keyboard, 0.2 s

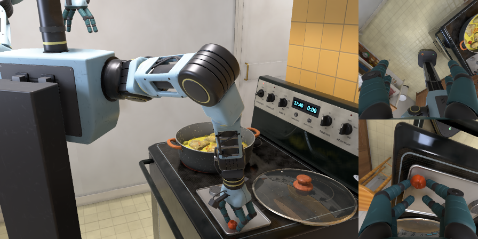R 161 592 760, 14 99 10, -59 0 81, 26, tips 18 -21 131, 19 21 131, -19 16 130, -19 -16 130. L -410 74 1311, 0 100 0, 94 0 -34, 112, tips 19 66 131, 19 -66 131, -19 -66 131, -19 66 131. Base. Camera 1535, -1 34 94, 100 2 0

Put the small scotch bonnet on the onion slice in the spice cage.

R> r5 x15
